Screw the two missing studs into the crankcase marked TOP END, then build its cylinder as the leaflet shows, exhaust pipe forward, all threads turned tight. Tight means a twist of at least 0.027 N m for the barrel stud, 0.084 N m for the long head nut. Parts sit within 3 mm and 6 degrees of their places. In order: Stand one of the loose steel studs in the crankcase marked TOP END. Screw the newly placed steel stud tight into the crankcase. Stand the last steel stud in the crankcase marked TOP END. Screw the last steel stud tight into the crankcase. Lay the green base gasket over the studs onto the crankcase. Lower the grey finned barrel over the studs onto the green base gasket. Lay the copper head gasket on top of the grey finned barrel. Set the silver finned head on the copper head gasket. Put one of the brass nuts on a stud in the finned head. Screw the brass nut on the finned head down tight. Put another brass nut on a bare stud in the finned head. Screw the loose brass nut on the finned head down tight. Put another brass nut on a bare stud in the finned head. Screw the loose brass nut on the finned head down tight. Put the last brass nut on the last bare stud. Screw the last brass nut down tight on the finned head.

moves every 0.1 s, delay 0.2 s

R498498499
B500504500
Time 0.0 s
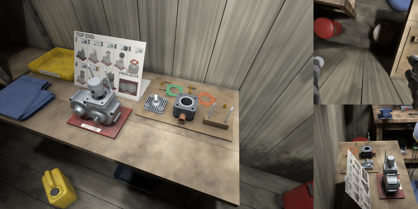C548 R651555341499600500402499522152t500408677i515590678m485590678e653450231

B500516500
B500531500
R494497500 B500545500
B500554500
B500559500
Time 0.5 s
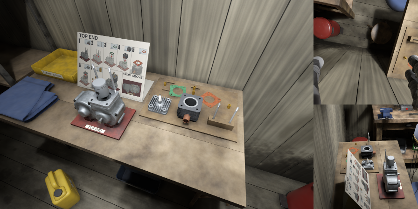C548 R649555341499600500402499522152t500408677i515590678m485590678e653449231

B500558499
B500553499
B500542500
B500528501
hold
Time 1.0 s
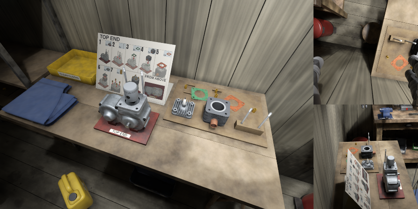C548 R651555341499600500402499522152t500408677i515590678m485590678e656450230

hold
hold
hold
hold
hold
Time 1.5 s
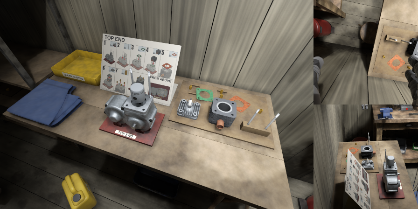C548 R651556341499600500402499522152t500408677i515590678m485590678e653450230

hold
hold
hold
hold
hold
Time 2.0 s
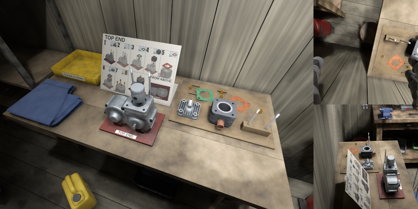C548 R651555341499600500402499522152t500408677i515590678m485590678e653450231

hold
hold
R500498498
R501498497
R501498497
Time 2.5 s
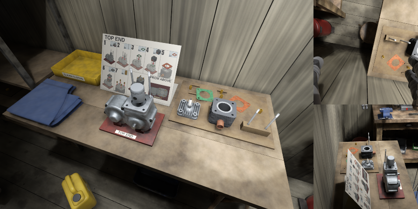C548 R651555341499600500402499522152t500408677i515590678m485590678e653450231

R501498497501500500500
R502498496501500501500
R502498495
R503498494501499501500
R503498494
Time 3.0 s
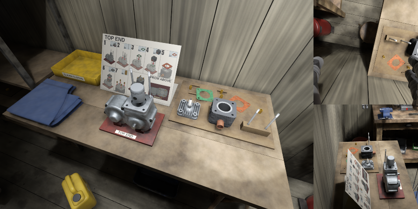C548 R652555339498600501402498521152t500408677i515590678m485590678e654450229

R504498493
R504498493501500501500e504503491
R505498493502499501500
R506499492502499501500
R506499491502499501500
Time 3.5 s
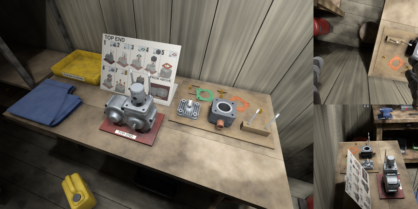C548 R655555337496600503402496520152t500408677i515590678m485590678e656452224

R506499490
R506499490502499501500
R506499490502499502500e506507487
R507500490502499502500e506507486
R507500490502499502500e507509486
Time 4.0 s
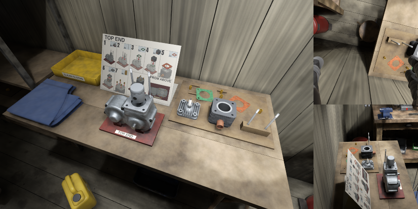C548 R659555332494600506402493518152t500408677i515590678m485590678e659455217

R507501490502499502500e508511485
R507502489502498502500
R506502489503498502500
R506502488503498502500
R506502488503498502500
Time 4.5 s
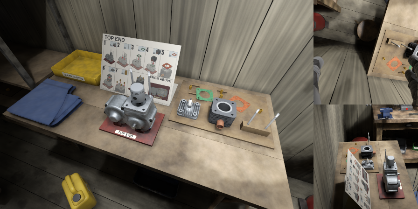C548 R663557328490599510402488515152t500408677i515590678m485590678e662459209

R505504488503498502500e507512484
R504505489503497502500e508513484
R504505489503497503500e509516484
R505506489503497503500
R504507490503497503500
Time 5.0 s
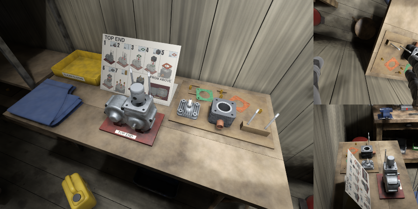C548 R666559322485598515402483510152t500408677i515590678m485590678e666466199

R503507490504497503500
R501507491504496503500
R501508491504496503500
R500509493504496503500
R499510494504496503500
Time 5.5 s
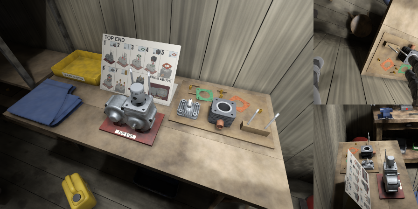C548 R668564318478595520403477502152t500408677i515590678m485590678e670476190

R498511494504495503500
R497511494504495503500
R495511496505495503500
R494511497505494503500e511529490
R493511498505494503500e512531491
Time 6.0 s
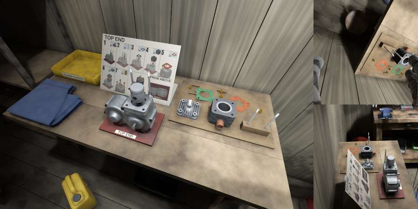C548 R668570315470592526404472492152t500408677i515590678m485590678e675487183

R493512500505494503500e511529493
R491512501506493503500e510528494
R489512502506493503500e509528495
R487512503506493503500e509529497
R486511505506492503500e510530499
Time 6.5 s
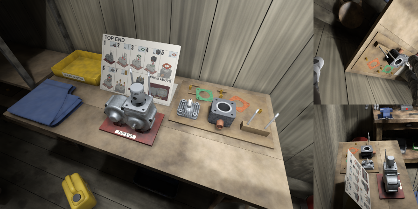C548 R664577316462587531408468478152t500408677i515590678m485590678e680501178

R486511506506492503500e510530501
R484511507506492503500e509529502
R482510508506492503500e508527504
R481509509507491503500e508528505
R479508510507491502500e508528507
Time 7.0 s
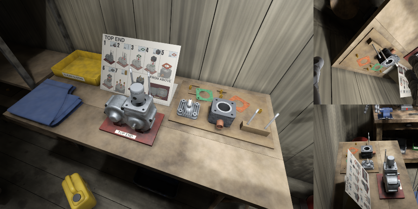C548 R657583319453581534414466462152t500408677i515590678m485590678e685516178

R478508511507491502500e508528509
R477507512507490502500e508525510
R476506513507490502500e507522512
R474505513507490502500e507523513
R473504513508490502500e506524513
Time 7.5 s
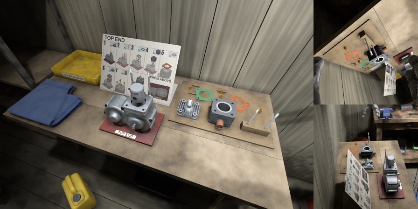C548 R646588325444575535424469444152t500408677i515590678m485590678e689531183

R472502514508489502500
R471502514508489501500
R470501514508489501500
R469500514508489501500
R469499514508489500500
